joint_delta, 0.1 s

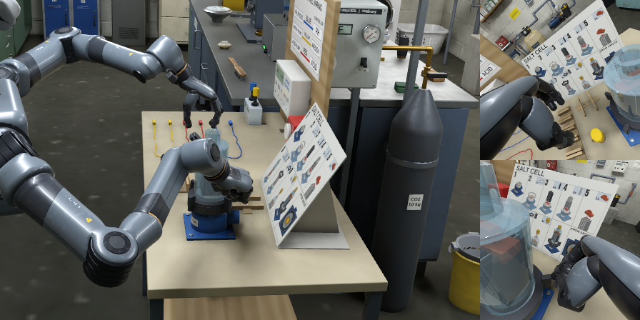R joints 36 55 -36 118 45 -65 74, 612 -117 981, 5 46 -89, 99 -11 0, 0, tips 24 43 81, 23 47 124, 6 44 75, -13 40 66. L joints 87 68 -70 116 70 -74 66, 604 108 1101, 0 1 -100, -100 10 0, 50, tips 17 -13 124, 27 -80 125, 6 -80 124, -13 -40 67. Torso joints 630. Camera 25 -1535 1744, 36 84 -39, 93 -37 6

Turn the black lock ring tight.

R549462477421541533422500t500500499i500499500m500500500r500500500 L501500500501500499501499t500500500i500499500m500499500r500500500
